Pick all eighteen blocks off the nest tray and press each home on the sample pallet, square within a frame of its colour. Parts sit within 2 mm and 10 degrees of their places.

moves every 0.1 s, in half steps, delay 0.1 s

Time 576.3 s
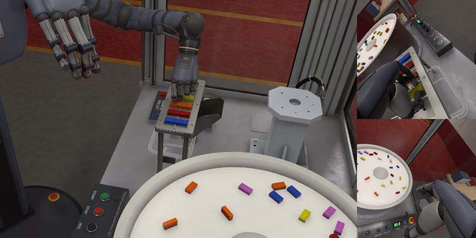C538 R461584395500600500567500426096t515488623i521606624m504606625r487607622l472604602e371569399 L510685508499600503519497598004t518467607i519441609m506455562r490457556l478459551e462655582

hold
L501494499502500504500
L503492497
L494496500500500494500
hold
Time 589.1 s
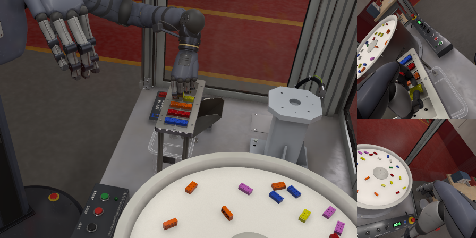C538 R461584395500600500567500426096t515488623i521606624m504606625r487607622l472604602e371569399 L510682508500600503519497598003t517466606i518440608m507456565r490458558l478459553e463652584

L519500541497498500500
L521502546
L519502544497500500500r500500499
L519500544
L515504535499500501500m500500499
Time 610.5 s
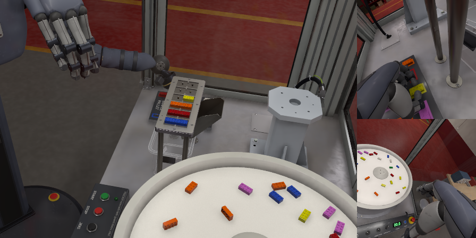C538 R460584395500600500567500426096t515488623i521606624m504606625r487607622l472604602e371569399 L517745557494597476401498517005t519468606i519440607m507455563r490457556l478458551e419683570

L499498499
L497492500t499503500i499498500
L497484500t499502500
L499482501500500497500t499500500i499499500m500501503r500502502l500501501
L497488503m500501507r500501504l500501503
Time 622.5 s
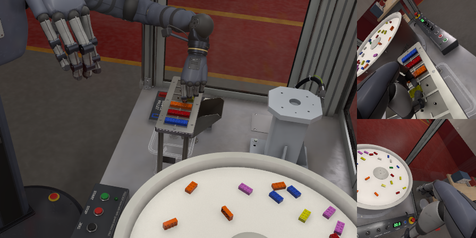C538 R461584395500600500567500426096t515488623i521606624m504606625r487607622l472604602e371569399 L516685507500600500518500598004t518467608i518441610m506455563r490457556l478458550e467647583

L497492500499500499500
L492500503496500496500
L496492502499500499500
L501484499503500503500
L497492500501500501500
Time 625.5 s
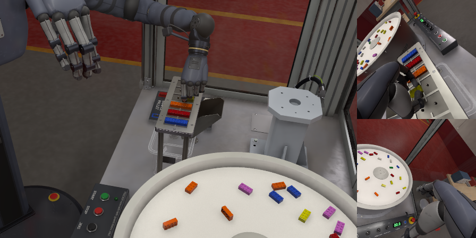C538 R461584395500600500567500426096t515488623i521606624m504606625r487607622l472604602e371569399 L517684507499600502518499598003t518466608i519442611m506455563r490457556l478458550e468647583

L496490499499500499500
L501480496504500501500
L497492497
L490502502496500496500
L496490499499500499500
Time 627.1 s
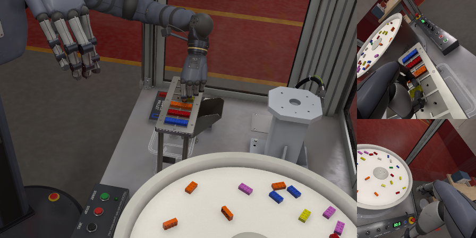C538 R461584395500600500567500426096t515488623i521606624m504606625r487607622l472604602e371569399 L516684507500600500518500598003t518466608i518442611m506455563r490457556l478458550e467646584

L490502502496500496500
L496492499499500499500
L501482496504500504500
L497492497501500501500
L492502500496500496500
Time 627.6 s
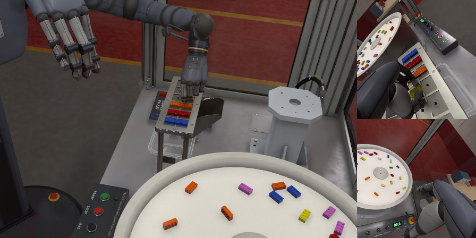C538 R461584395500600500567500426096t515488623i521606624m504606625r487607622l472604602e371569399 L516684507499600501518499598003t518466608i518442611m506455563r490457556l478458550e468646583

L496492499499500499500
L501480496506500503500
L497492497501500501500
L490502502494500497500
L496492499499500499500
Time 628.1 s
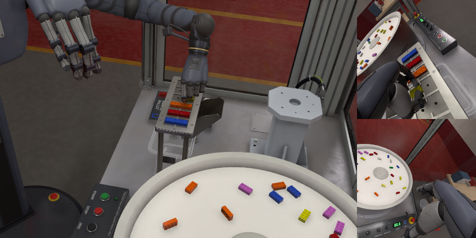C538 R461584395500600500567500426096t515488623i521606624m504606625r487607622l472604602e371569399 L517684507499600501518499598003t518467608i519442611m506455563r490457556l478458550e468646584

L501482496504500501500
L497492497500500500500
L492502500e491500510
L496492499
L501480496504500501500
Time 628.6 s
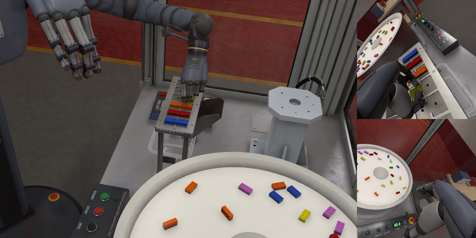C538 R461584395500600500567500426096t515488623i521606624m504606625r487607622l472604602e371569399 L516684507501600499518501598003t518466608i518441611m506455563r490457556l478458550e467646584

L497492497501500501500
L492502500497500497500
L496492499499500499500
L501482496504500501500
L497492497500500500500
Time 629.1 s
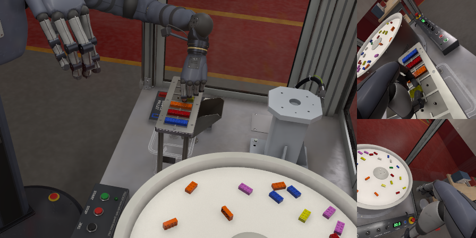C538 R461584395500600500567500426096t515488623i521606624m504606625r487607622l472604602e371569399 L516684507500600500518500598003t518466608i518442611m506455563r490457556l478458550e468646584

L492502500496500496500
L496492499499500499500
L501480496506502503500
L497492497501500501500
L492502500496500496500
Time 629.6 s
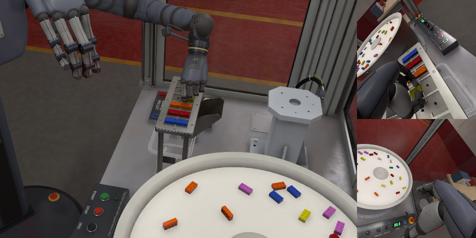C538 R461584395500600500567500426096t515488623i521606624m504606625r487607622l472604602e371569399 L516684507499600501519499598003t518466608i518442611m506455563r490457556l478458550e469645584

L496492499499500499500
L501482496506500503500
L497492497501500501500
L492504503496500496500t502478485i505523481
L493506505500500500500t502483490i503516489
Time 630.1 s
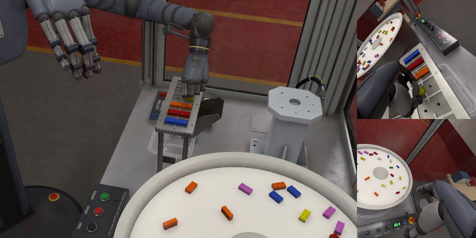C538 R461584395500600500567500426096t515488623i521606624m504606625r487607622l472604602e371569399 L517683506500600500518500598000t519458603i520449606m506455563r490457556l478458550e469644584

L507486498504500501500t499505503i499498502m500501502r500501502l501501502
L510486495t499500503i500500502m500502512r500503511l501503509
Lt500499500i501503499m500502511r500503510
Lt501489494i502511493m500500505r500501504l501500504
Lt503483488i504518486m500500497r500500497l501499498
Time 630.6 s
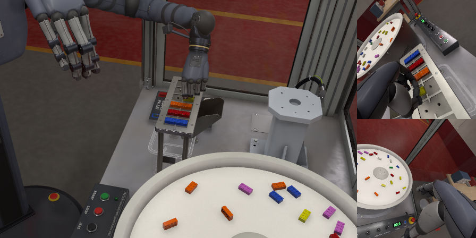C538 R461584395500600500567500426096t515488623i521606624m504606625r487607622l472604602e371569399 L517682506500600501518499598000t518459606i520448608m506457572r490460564l478461558e469644584

L499498501t502487492i502514490m500500497r500500498l501500498
L499486504493500502500t502491494i502509493
L498468509483500504500t501502500i500498498m500500502r500500502l500500502
L496468507485500502500t500512500i499487500r500500502l500500502
Lt500514502i498485501m500500502r500500502
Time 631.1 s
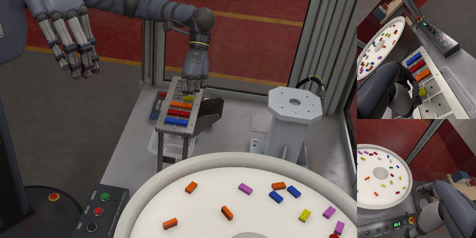C538 R461584395500600500567500426096t515488623i521606624m504606625r487607622l472604602e371569399 L517679507499600495518505598000t517459605i519449607m507457571r490460563l479461557e468645584

L499496501m500500502r500500502l500500502
L500500500
Lt500501500
L501514499499502501500
L501534499
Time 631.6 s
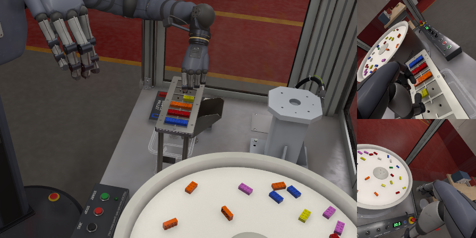C538 R461584395500600500567500426096t515488623i521606624m504606625r487607622l472604602e371569399 L516677507499600493518508598012t517472607i517434608m507457574r490460566l479461560e467645585

L500540500t500499500i500501500
L500534500
L500526500
L500520500
L500512500
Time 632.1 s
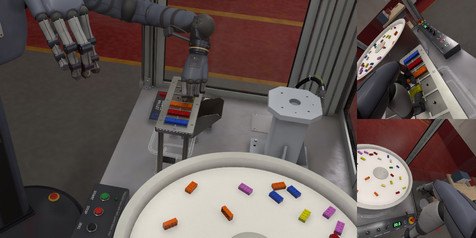C538 R461584395500600500567500426096t515488623i521606624m504606625r487607622l472604602e371569399 L517685507498600492519508598011t517471606i517434608m507457574r490460566l479461560e466649584

hold
hold
hold
Lt500496500i501505500
hold
Lt500496500
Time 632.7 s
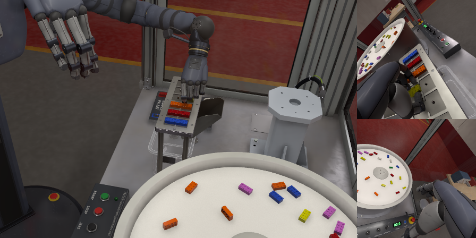C538 R460584395500600500567500426096t515488623i521606624m504606625r487607622l472604602e371569399 L516686507498600491519509598008t518470607i518437608m507457574r490460566l479461560e465649584

Li500502500
Lt499498500i499500500
Lt500498498i501505498r500500499l500500499
Lt501489493i502512493m500500498r500500497l500500497
Lt502482489i504519488m500500497l501500497
Lt502481489i504519488m500500497r500500497
Lt502479488i504521487m500500497r500500497l501499498
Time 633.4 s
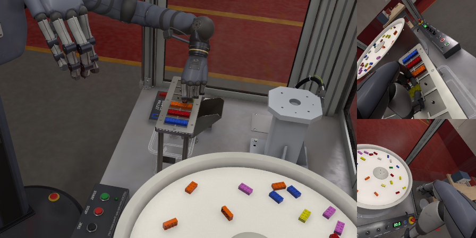C538 R460584395500600500567500426096t515488623i521606624m504606625r487607622l472604602e371569399 L517686507498600492519509598003t518467606i518440607m507457572r490460564l479461557e466649583

Lm500500497r500500497l500500498
Lm500500497r500500497l500500498
L499506501m500500497r500500497l500500498
hold
Lm500500497r500499498l500499498
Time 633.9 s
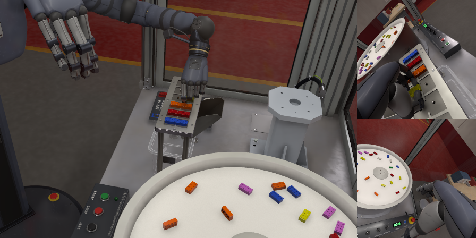C538 R460584395500600500567500426096t515488623i521606624m504606625r487607622l472604602e371569399 L517686507498600492519509598003t519467606i519440608m507457567r490460559l479460554e466649584

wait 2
Lm500499498r499499499l500499499
hold
L499504501
Lm500499500r500499499l500499499
L499502501
R500500500
L499500501
L499500501501500499500
L499498501
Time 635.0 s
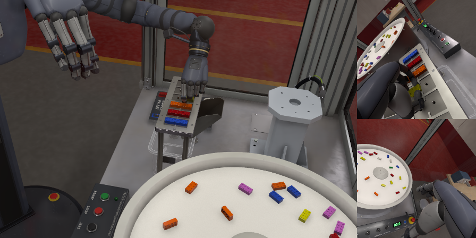C538 R461584395500600500567500426096t515488623i521606624m504606625r487607622l472604602e371569399 L517686507498600492519508598004t519466607i519440608m507455563r490458556l478458551e466649584

L500498500503500500500
L500496500
L500496500504500498500t502482488i503518487m500500499r500499499
Lt502484490i503517489
L500494500504500498500t502482488i503518487
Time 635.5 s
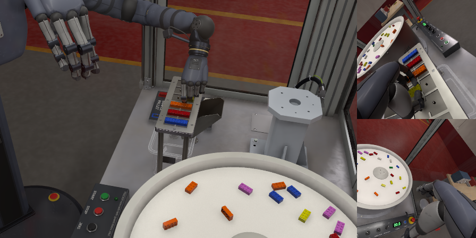C538 R461584395500600500567500426096t515488623i521606624m504606625r487607622l472604602e371569399 L517686507499600495519505598004t518467607i519441608m507455562r490457556l478458551e466648584

L500494500t502479486i504520485
L500494500503500500500
L500492500503500500500
L499492499504500498500m500500501
L499492499
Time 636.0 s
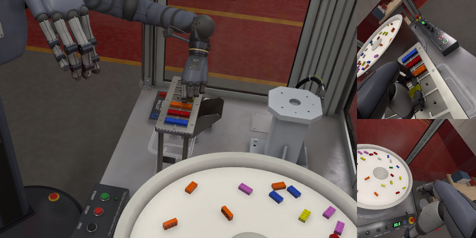C538 R461584395500600500567500426096t515488623i521606624m504606625r487607622l472604602e371569399 L517686507499600498519502598003t519466607i519441609m507455562r490457555l478458551e467647584

L499492499501500499500
L499490499
hold
L499490499501500499500
L499488499
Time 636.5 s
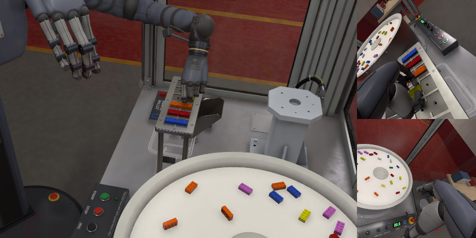C538 R461584395500600500567500426096t515488623i521606624m504606625r487607622l472604602e371569399 L517685507500600499519501598004t519467608i519441609m507455563r490457555l478458551e468646584

hold
L499486499500500500500
L499484499
L499484499t502476484i504522484
L501482499501500501500
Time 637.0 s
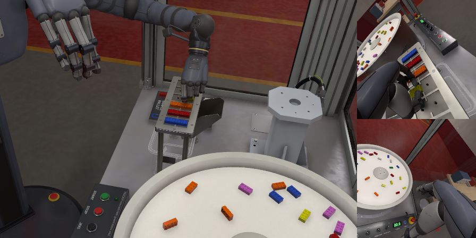C538 R461584395500600500567500426096t515488623i521606624m504606625r487607622l472604602e371569399 L517685507500600500519500598003t519466608i519441609m507455563r490457555l478458551e468646584

L501484499i504523482
L494496500497500497500
L492500503
L497490500500500500500
L503486497503500503500
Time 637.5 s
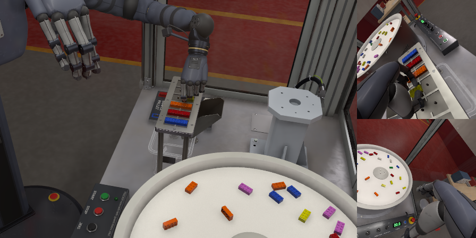C538 R461584395500600500567500426096t515488623i521606624m504606625r487607622l472604602e371569399 L517685507500600499519501598003t519466608i519441610m507455563r490457555l478458551e467646584

L494496500500500500500
L492500503497500497500
L497490500500500500500
L503484497503500503500
L494494500500500500500
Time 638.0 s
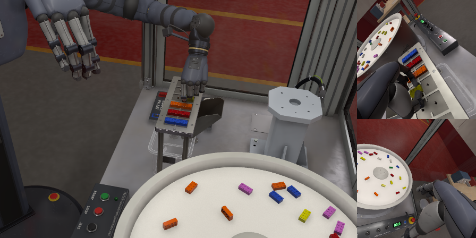C538 R461584395500600500567500426096t515488623i521606624m504606625r487607622l472604602e371569399 L517684507499600500519500598003t519466609i519442610m507455563r490457555l478458551e468646584

L492500503497500497500
L497488500500500500500
L501482496504500501500
L494494500500500500500
L492500503
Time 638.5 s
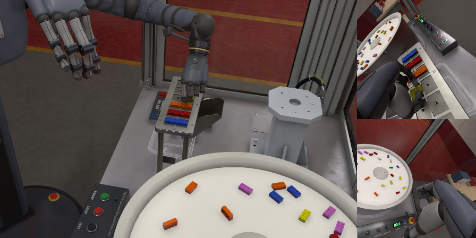C538 R461584395500600500567500426096t515488623i521606624m504606625r487607622l472604602e371569399 L517684507499600501519499598003t519466609i519442611m507455563r490457555l478458551e468645583

L497488500500500500500e506488503
L501482499504500501500
L494494500500500500500
L492500503494500497500
L499488499500502500500
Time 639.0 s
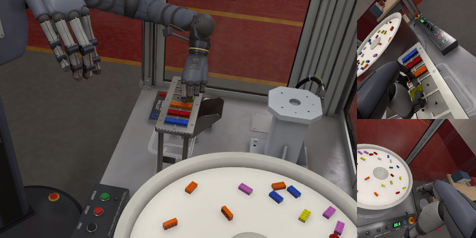C538 R461584395500600500567500426096t515488623i521606624m504606625r487607622l472604602e371569399 L517684507500600500518500598003t519466609i519441611m507455563r490457555l478458551e468645584

L501482496
L496494499500500500500
L492500503496498496500
L497488500500500500500
L501482496506502503500
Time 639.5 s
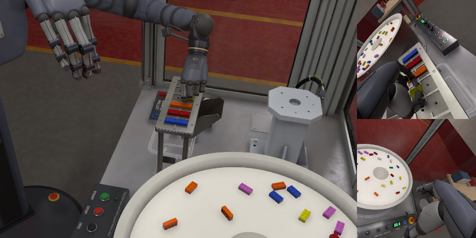C538 R461584395500600500567500426096t515488623i521606624m504606625r487607622l472604602e371569399 L517684507501600499519501598003t518466609i519441611m507455563r490457555l478458551e468645584

L496494499500500500500
L492500503
L497488500500500500500
L501482496
L496494499499500499500
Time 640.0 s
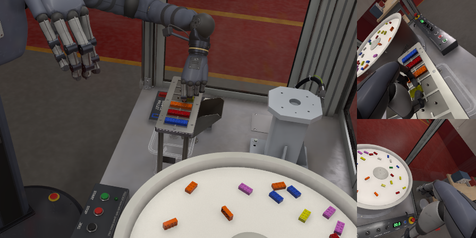C538 R461584395500600500567500426096t515488623i521606624m504606625r487607622l472604602e371569399 L517684507499600501519499598003t519467609i519442611m507455563r490457555l478458551e469645584

L492500503
L497488500500500500500
L501482496504502504500
L496494499500500500500
L492500503496498496500
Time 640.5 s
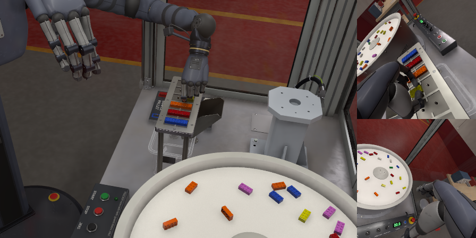C538 R461584395500600500567500426096t515488623i521606624m504606625r487607622l472604602e371569399 L517684507498600501520499598003t519467609i519442611m507455563r490457555l478458551e469644584

L497488500500500500500
L503480497506502503500
L501484499503500500500
L497490500497500497500
hold
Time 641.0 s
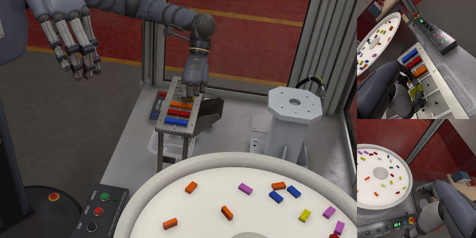C538 R461584395500600500567500426096t515488623i521606624m504606625r487607622l472604602e371569399 L517684507499600501519499598003t519466609i519442611m507455563r490457555l478458551e469644584

hold
hold
L493500502499500499500
L492504503497500497500
L497492500500500500500
L501482496506500503500e517478496
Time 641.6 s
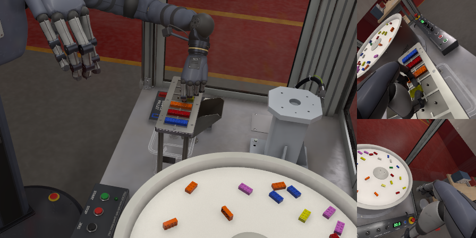C538 R461584395500600500567500426096t515488623i521606624m504606625r487607622l472604602e371569399 L517684507501600499519501598003t519466609i519442611m507455563r490457555l478458551e468645584

L497492500501500501500
L492502503496500499500
L497492500499500499500
L501482496504500501500
L497492500501500501500
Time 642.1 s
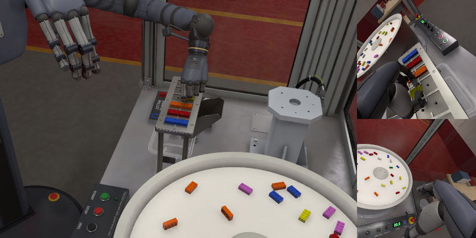C538 R461584395500600500567500426096t515488623i521606624m504606625r487607622l472604602e371568399 L517684507500600500519500598003t519466609i519442611m507455563r490457555l478458551e468644584

L492502503496500499500
L497492500499500499500
L501482496504500501500
L497492500501500499500
L492502503496500496500
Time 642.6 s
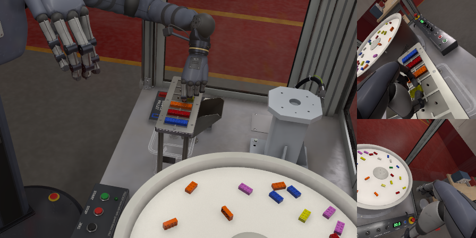C538 R461584395500600500567500426096t515488623i521606624m504606625r487607622l472604602e371569399 L517684507499600501519499598003t519467609i519442611m507455563r490457555l478458551e469643584

L497492500499500499500
L501482496506500503500
L497492500501500501500
L492502503494500497500
L497492500499500499500
